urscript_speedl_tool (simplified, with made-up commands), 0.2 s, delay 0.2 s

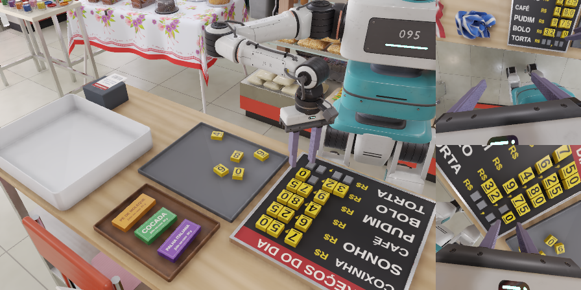R 200 657 769, 0 100 -1, -97 0 -25, 44. L 576 415 748, 0 100 0, -93 0 36, 128. Base. Camera 1573, -3 61 79, 100 5 0

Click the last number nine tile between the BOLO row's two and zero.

right: speedl(in_tool([-0.110, 0.153, 0.003, 0.01, 0.00, 1.49]), a=5)
right: rq_move(167)
left: speedl(in_tool([0.000, 0.000, 0.000, 0.00, 0.00, 0.00]), a=5)
left: rq_move(0)
set_base([0.000, 0.000, 0.00])
